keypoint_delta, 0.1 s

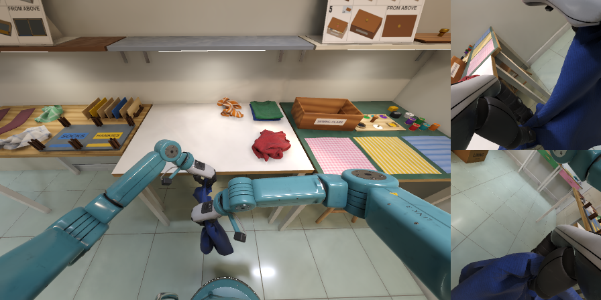R -65 544 174, 0 100 0, -100 0 7, 0, tips -5 47 118, 19 35 119, 8 49 126. L -77 537 322, 0 100 2, -100 0 -5, 1, tips 7 -35 124, 21 -50 125, 7 -54 126. Base. Head -1 46. Camera 1338, 0 72 69, 100 0 0

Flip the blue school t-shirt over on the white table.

R499500484500499500500499500t523521492i498492495m496488493 L501498486505500498496500497t511466485i498522489m498513493 B500500500
